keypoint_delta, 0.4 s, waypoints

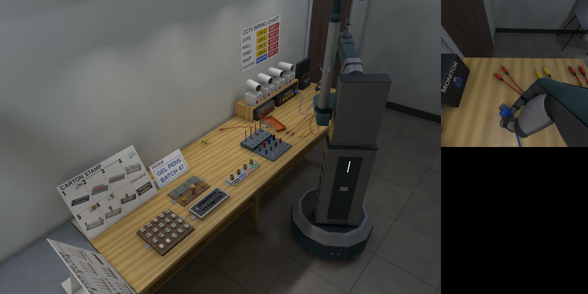R 684 1176 2296, -58 77 25, 80 49 35, 5, tips 20 32 125, 15 60 126, 7 45 63. Base. Camera 1243, -4 59 81, 100 6 0

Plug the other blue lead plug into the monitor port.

R490504552529521504515502515t501533484i506468484m500500500 B500500500
